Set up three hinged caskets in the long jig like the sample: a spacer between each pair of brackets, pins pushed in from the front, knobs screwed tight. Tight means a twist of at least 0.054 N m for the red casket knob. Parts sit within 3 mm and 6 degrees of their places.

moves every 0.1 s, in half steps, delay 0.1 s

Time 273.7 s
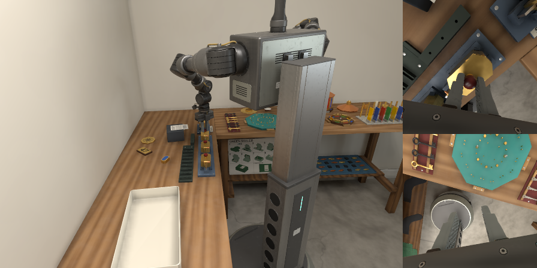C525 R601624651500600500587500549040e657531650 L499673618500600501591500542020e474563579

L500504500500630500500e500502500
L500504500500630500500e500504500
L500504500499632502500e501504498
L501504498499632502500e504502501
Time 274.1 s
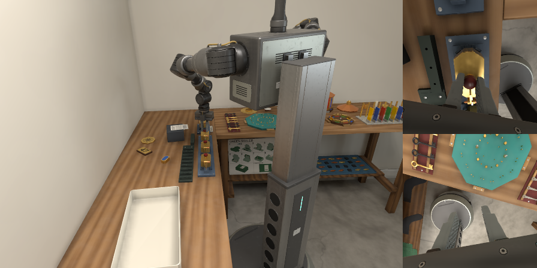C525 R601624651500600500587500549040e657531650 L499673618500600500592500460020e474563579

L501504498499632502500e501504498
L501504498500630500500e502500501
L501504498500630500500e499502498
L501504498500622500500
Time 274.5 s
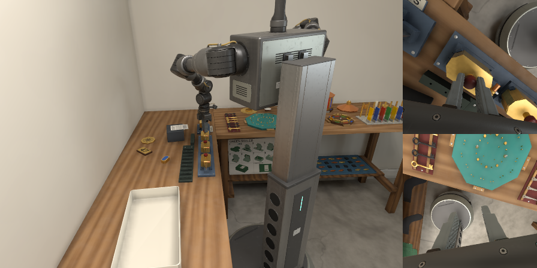C525 R601624651500600500587500549040e657531650 L499673618500600500530500405020e474563579

L500504500500584500500
hold
hold
hold
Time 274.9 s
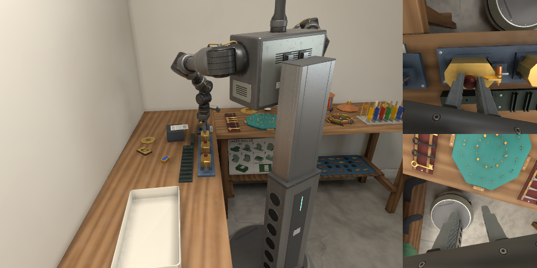C525 R601624651500600500587500549040e657531650 L499673618500600500472500404020e475561580

L500500500500500500500
hold
hold
hold
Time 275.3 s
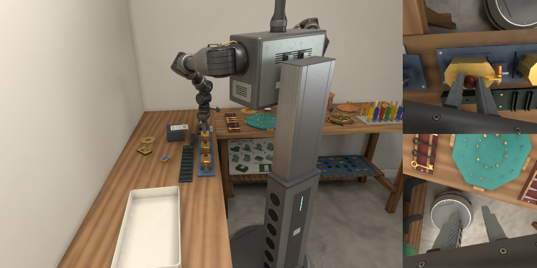C525 R601624651500600500587500549040e657531650 L499673618500600500472500404020e475561580

L500500500500498500511
hold
L500500500500500500500
hold
L500500500500498500500
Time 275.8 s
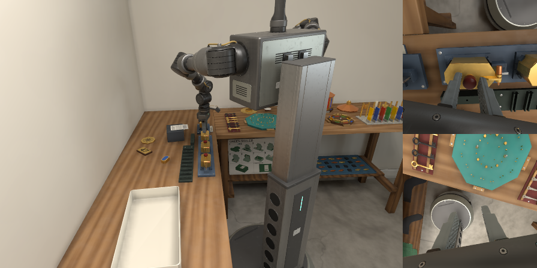C525 R601624651500600500587500549040e657531650 L499673618500600500472500404031e475561580

L498500499502462501500
L498502499502418501500
L498502499500384500500
L498500499500374500500
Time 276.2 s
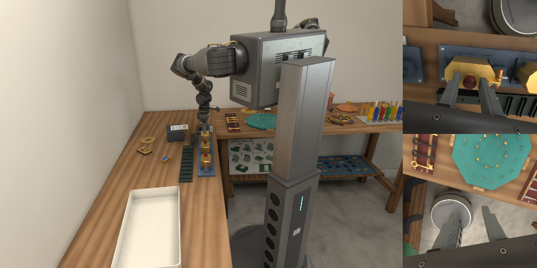C525 R601624651500600500587500549040e657531650 L499673618500600501494501400031e474563579

L500500500500372500500
L500500500500374500500
L500500500500374500500
L500500500500374500500
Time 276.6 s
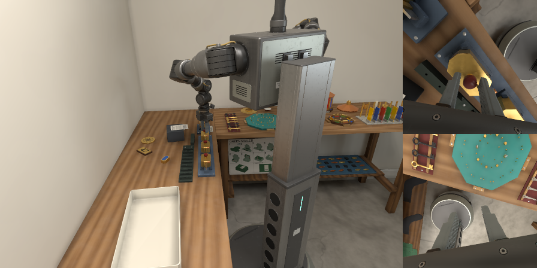C525 R601624651500600500587500549040e657531650 L499673618500600500561500421031e471570576

L500500500502372501500
L498500499502372501500
L499500498500372500500
L501500498500372500500
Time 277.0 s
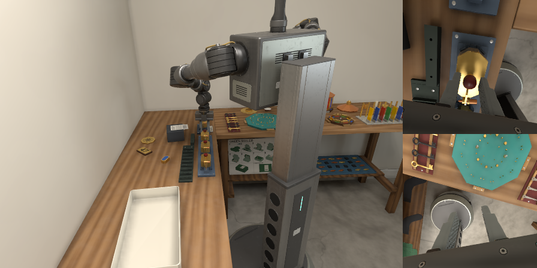C525 R601624651500600500587500549040e657531650 L499673618500600501600500501031e470576573

L500500500500374500500
L500500500500374500500e502520492
L500502500500374500500e501508496
L500500500502374501500e498498499
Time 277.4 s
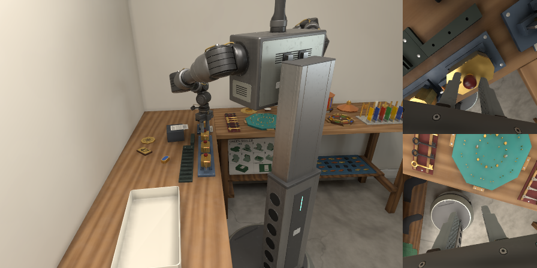C525 R601624651500600500587500549040e657531650 L499673618500600500567500574031e470581571

L500500500502372501500e498498499
L500498500500374500500e500500500
L500500500500372500500e502500501
L500500500500372500500e502500501
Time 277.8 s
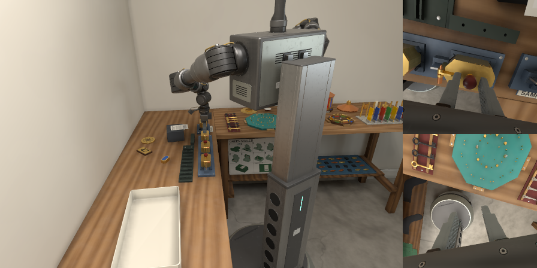C525 R601624651500600500587500549040e657531650 L499673618499600500492499600031e470581570

L500500500500374500500e502500501
L500500500501372498500e498498499
L501500498501374498500e499502498
L500500500500374500500e499498498
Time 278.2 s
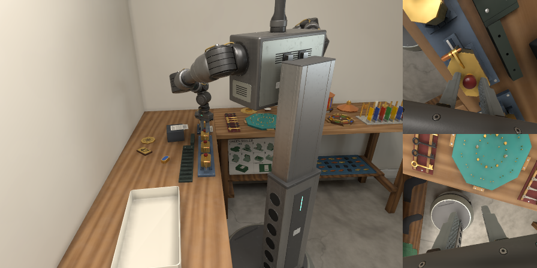C525 R601624651500600500587500549040e657531650 L499673618500600500421500561031e470581571

L500500500500374500500e502502501
L500500500500374500500e500502500
L500500500500396500500
L501500498500426500486
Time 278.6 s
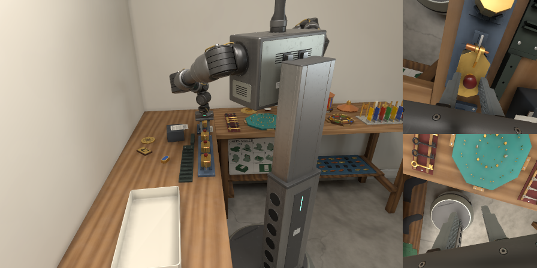C525 R601624651500600500587500549040e657531650 L499673618500600500401500484031e470582571

L501500498500462500500
hold
hold
L500498500500502500500
